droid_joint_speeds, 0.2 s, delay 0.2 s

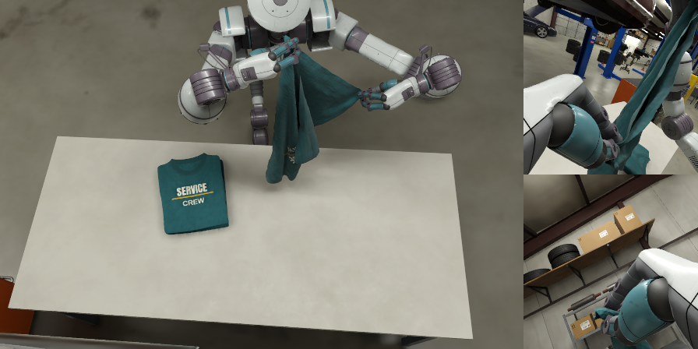R joints 141 19 -27 59 129 -67 29, 686 -51 1671, -53 84 -14, 64 50 58, 0, tips 20 46 153, 30 65 155, 5 61 155. L joints 125 45 -34 82 126 -87 32, 680 196 1370, -45 -70 -56, -77 62 -15, 0, tips 20 -49 153, 30 -60 154, 7 -58 153. Torso joints 277. Base. Camera 1487 -218 2638, -42 3 -91, 15 99 -3

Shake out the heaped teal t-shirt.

[0.04, 0.35, -0.20, 0.30, -0.36, 0.11, 0.16, 1.00, 0.000, 0.000, 0.000, 0.000, 0.000, 0.000, 0.000, 0.000, 0.000, 0.27, -0.04, -0.07, -0.12, -0.41, 0.04, -0.13, 1.00, 0.000, 0.000, 0.000, 0.000, 0.000, 0.000, 0.000, 0.000, 0.000, -0.001, 0.000, 0.000, 0.00]
